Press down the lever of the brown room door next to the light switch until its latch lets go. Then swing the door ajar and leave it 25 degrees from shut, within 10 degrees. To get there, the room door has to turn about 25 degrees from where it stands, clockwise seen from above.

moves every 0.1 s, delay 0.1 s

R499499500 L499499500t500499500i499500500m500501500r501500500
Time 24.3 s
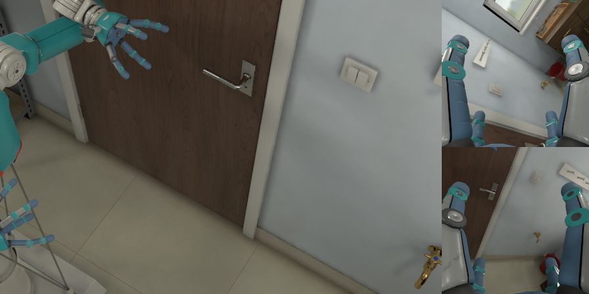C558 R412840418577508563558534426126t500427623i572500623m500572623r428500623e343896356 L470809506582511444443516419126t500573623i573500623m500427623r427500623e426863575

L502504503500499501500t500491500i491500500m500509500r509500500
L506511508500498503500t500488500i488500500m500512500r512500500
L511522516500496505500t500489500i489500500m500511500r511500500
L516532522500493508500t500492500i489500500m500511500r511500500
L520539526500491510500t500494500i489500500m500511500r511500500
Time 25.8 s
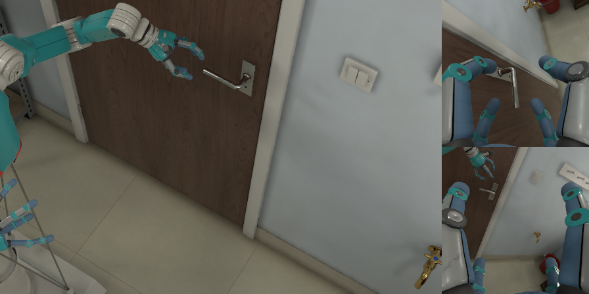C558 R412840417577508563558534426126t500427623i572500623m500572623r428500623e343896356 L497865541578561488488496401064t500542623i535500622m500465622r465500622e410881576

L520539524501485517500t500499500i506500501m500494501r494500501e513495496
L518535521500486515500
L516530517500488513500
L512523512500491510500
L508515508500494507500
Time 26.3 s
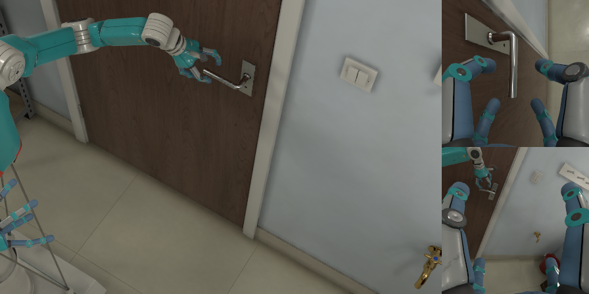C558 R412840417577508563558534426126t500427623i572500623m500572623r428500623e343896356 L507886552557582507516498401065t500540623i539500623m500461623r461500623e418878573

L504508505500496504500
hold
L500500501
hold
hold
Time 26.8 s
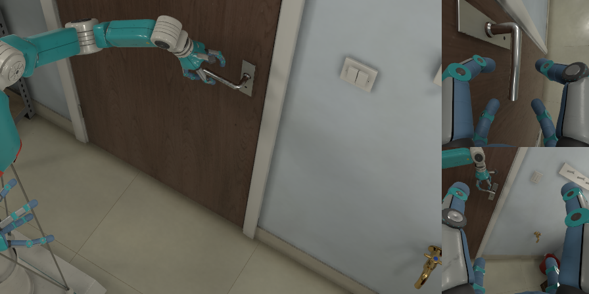C558 R412840417577508563558534426126t500427623i572500623m500572623r428500623e343896356 L508889554554584509519499402066t500540623i540500623m500460623r460500623e420877572

hold
L499498500
L499497500
hold
L499498500
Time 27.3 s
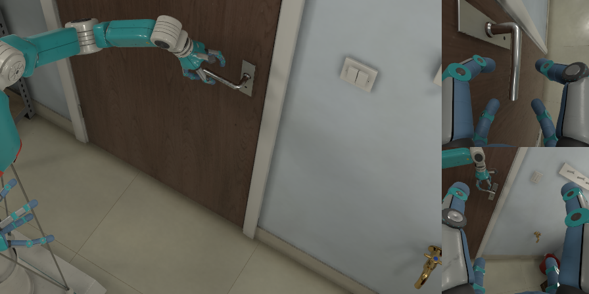C558 R412840417577508563558534426126t500427623i572500623m500572623r428500623e343896356 L508889554554584509519499402066t500540623i540500623m500460623r460500623e420877572

hold
hold
L503505503i499500500m500501500r501500500
L506511505499500501500t500495499i493500499m500507499r507500499
L510517505498500502500t500498500i498500500m500502500r502500500
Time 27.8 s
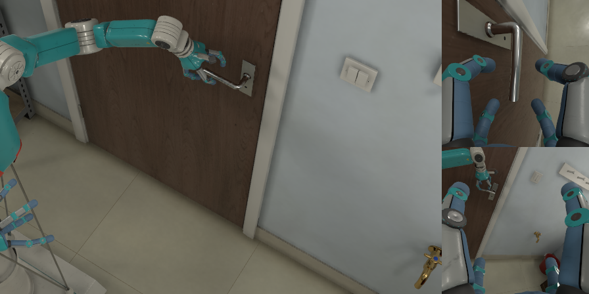C558 R412840417577508563558534426126t500427623i572500623m500572623r428500623e343896356 L509891555553584509519498402063t500539623i538500623m500462623r462500623e420878572

L513519504497500502500t500495500i493500499m500507499r507500499e504507492
L514520503496501501500t500501501i502500501m500498501r498500501
L513520501496501502500t500497500i497500500m500503500r503500500
L511520500497500502500t500490500i490500500m500510500r510500500
L509519499498500501500t500488500i488500500m500512500r512500500
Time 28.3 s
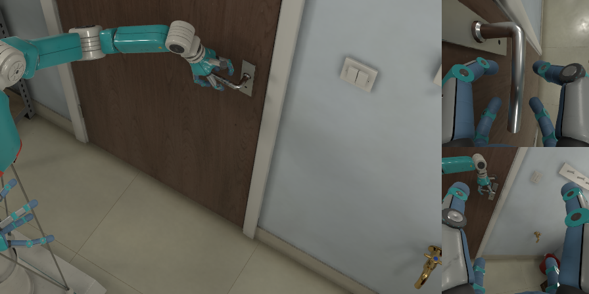C558 R412840417577508563558534426126t500427623i572500623m500572623r428500623e343896356 L516903555550587503518493402052t500533623i533500623m500467623r467500623e422880568

L508516498t500488500i488500500m500512500r512500500
L507513498t500488500i488500500m500512500r512500500
L505511499499500499500t500491500
L504509500498500498500t500494497i490500496m500510496r510500496
L504508500497499495500t500497500i497500500m500503500r503500500e495511494
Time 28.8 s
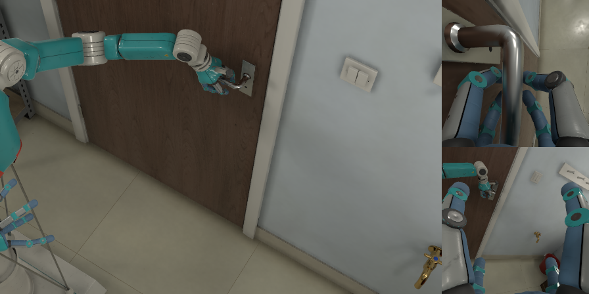C558 R412840417577508563558534426126t500427623i572500623m500572623r428500623e343896356 L520910554551586501518491402019t500516623i516500622m500484622r484500622e423882565

L505509499495498492500t500495498i494500497m500506497r506500497
L506510497493498489500t500488494i483500491m500517491r517500491
L507510497492498488500t500501500i500500501m500500501r500500501
L508512496491499487500t500496498i493500497m500507497r507500497
L510512495491498486500t500495498i492500496m500508496r508500496
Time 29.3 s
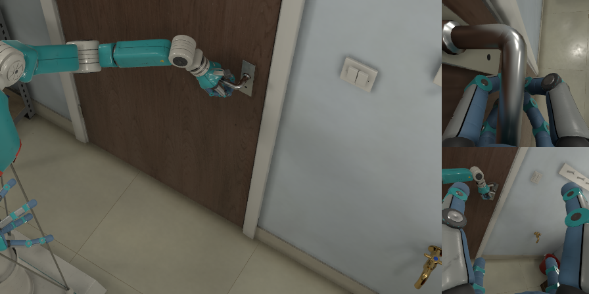C558 R412840417577508563558534426126t500427623i572500623m500572623r428500623e343896356 L523915553566574493518475405007t500511620i509500620m500491620r491500620e418890562

L511512495491498487500t500488494i484500489m500517489r516500489
L512511494491499487500t500493496i489500493m500512492r511500493
L514510493491499487500t500498500i497500499m500504498r503500499
L515509492491498487500t500504503i504500503m500497503r496500503
L514507493491498488500m500496502
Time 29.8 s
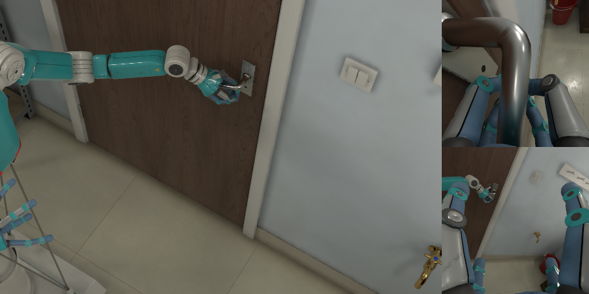C558 R411840418577508563558534426126t500427623i572500623m500572623r428500623e343896356 L529919550582555485512456411003t500509621i507500620m500492620r493500620e413897557

L513506493492499490500t500505502i507500503m500494503r493500503
R502499500 L510504495
Lt500502501i504500502m500497502r496500502
L506503496499501499500
hold
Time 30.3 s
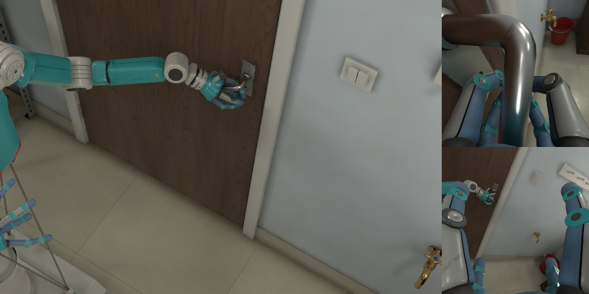C558 R411839418577508563558534426126t500427623i572500623m500572623r428500623e343896356 L531919549587546482509449414014t500514623i514500623m500486623r486500623e413899555

hold
L504504493
L501504489499502500500e500503494
L497504483499504501500e497505494
L492504478500505501500
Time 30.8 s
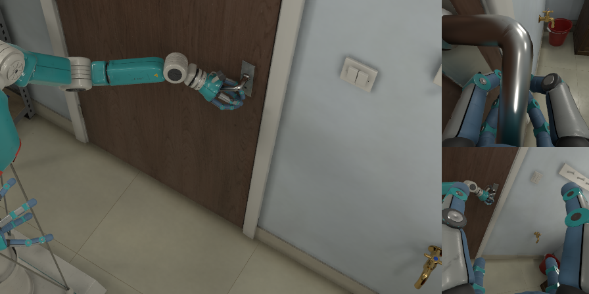C558 R411839418577508563558534426126t500427623i572500623m500572623r428500623e343896356 L530919548587546480507449414014t500513623i514500623m500486623r486500623e412899554

L486503474501505503500
L480503472503506507500
L474501473506507510500
L471499475508507512500
L469499477509507514500e494498507
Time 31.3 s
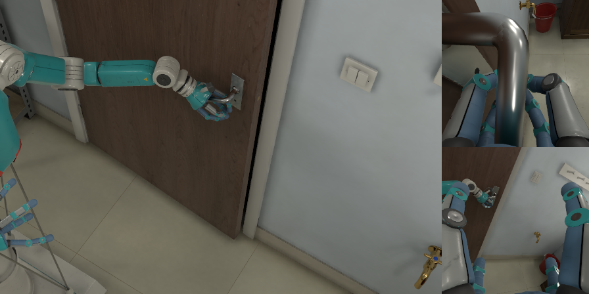C558 R412839418577508563558534426126t500427623i572500623m500572623r428500623e343896356 L516919535576560474503457410014t500513623i514500623m500486623r486500623e406900557

L469498479509507514500e497497507
L468497480509508514500e499494509
L467497481510508515500
L467496482510507514500
L467495482510507513500
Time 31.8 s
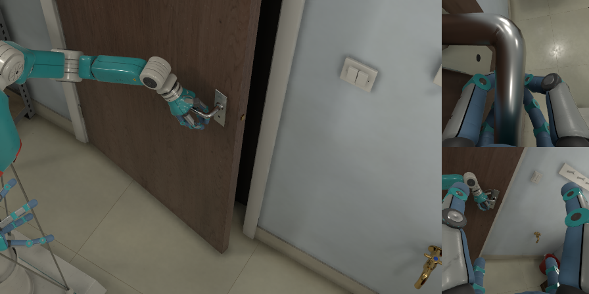C558 R412839417577508563558534426126t500427623i572500623m500572623r428500623e343896356 L501917527557579477500473404014t500513623i514500623m500486623r486500623e406898561

L467495482509507512500
L468495483507507510500e504497502
L470497483505506508500
L472498483503506506500
L475498485502505505500
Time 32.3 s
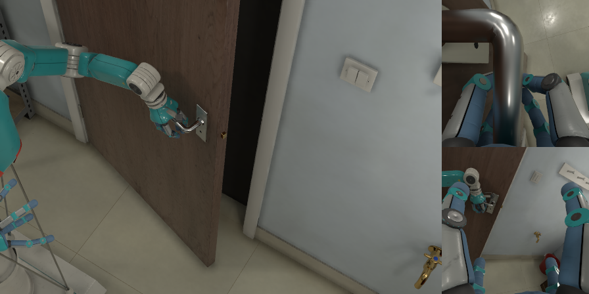C558 R412840417577508563558534426126t500427623i572500623m500572623r428500623e343896356 L485915518540590483492485401014t500513623i514500623m500486623r486500623e408894564

L477499487501505504500
R500499501 L481499489500504503500
L483499491500503502500
L486499493501503502500
L489499495501503502500e500497503
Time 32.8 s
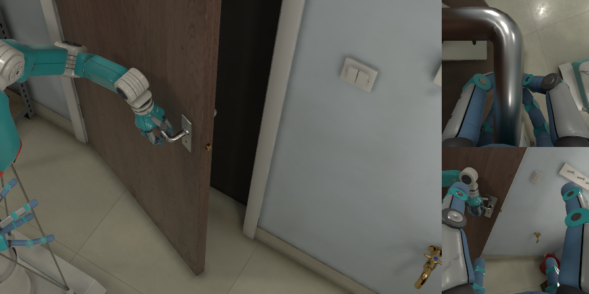C558 R412840418577508563558534426126t500427623i572500623m500572623r428500623e343896356 L474914511533593482485487402014t500513623i514500623m500486623r486500623e407894565

L492499497501502502500e502493506
L495498499e503492507
L497498500501500501500e503494504
L498498500502500501500t500505500i504500500m500496500r496500500
L499497500502500501500t500506500i506500500m500494500r494500500
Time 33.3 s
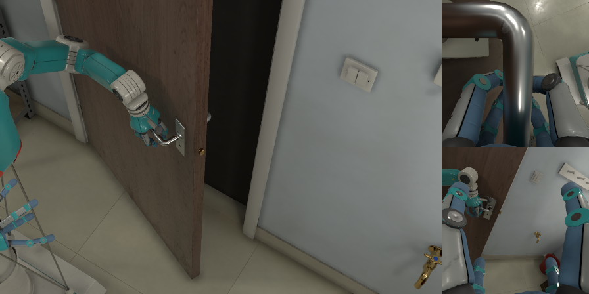C558 R412840418577508563558534426126t500427623i572500623m500572623r428500623e343896357 L471914510530594484484489402015t500514623i515500623m500486623r485500623e409891567

L499497501501500501500i505500500r495500500e505493504
Le504493505
hold
L499499500500500500500
hold
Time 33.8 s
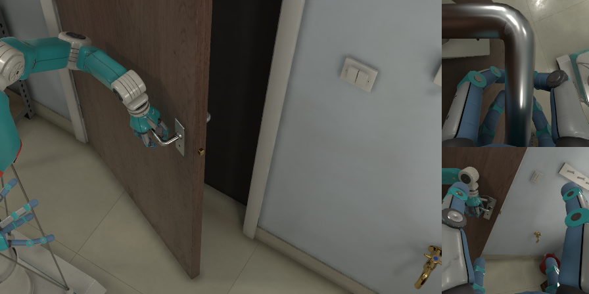C558 R412840418577508563558534426126t500427623i572500623m500572623r428500623e343896356 L471913510529594485484490402025t500519623i519500623m500480623r481500623e410889568

L499498500t500504500i504500500m500496500r496500500
L498493501501500501500t500507500i507500500m500493500r493500500
L496487502502501501500t500504500i504500500m500496500r496500500e507488506
L495483502501501499500t500510500i510500500m500490500r490500500e505481514
L494481502499501496500t500504500i504500500m500496500r496500500e500480517
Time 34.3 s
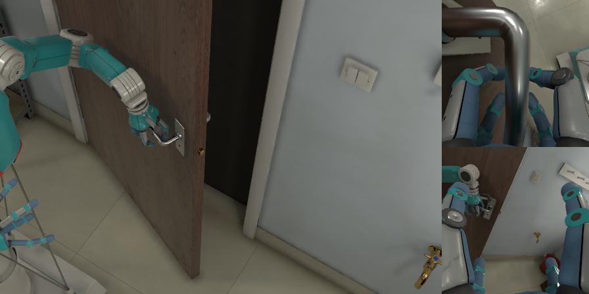C558 R412840418577508563558534426126t500427623i572500623m500572623r428500623e343896356 L470910511529595487483491402036t500525623i524500623m500475623r476500623e412887569

L494476503496501494500t500511500i511500500m500489500r489500500e495486514
L494471502495501493500t500503500i504500500m500496500r496500500
L495469496495502492500t500510500i511500500m500489500r489500500
L497468489495502491500t500503500i504500500m500496500r496500500
L502469480494502491500t500510500i511500500m500489500r489500500
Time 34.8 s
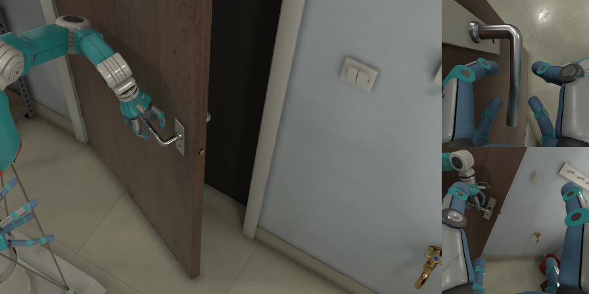C558 R412840418577508563558534426126t500427623i572500623m500572623r428500623e343896357 L468894509541588478479486403061t500538623i537500623m500463623r463500623e411880576

L508472471494502490500t500516500i517500500m500484500r483500500
L514478461494502490500t500523500i524500500m500477500r476500500e529504477
L518483456495502491500t500527500i527500500m500473500r473500500e533505471
L518488459495502493500i521500499m500479499r479500499e529504471
L515493467496502495500t500509500m500487499
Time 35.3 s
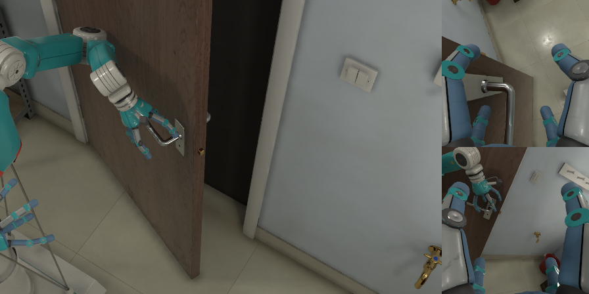C558 R412840418577508563558534426126t500427623i572500623m500572623r428500623e343896357 L474884491553578468473480406116t500566624i565500624m500436624r435500624e423881567

L508496481498501497500t500505499i505500499r495500499
L502498494
Lt500501500
hold
L499499498
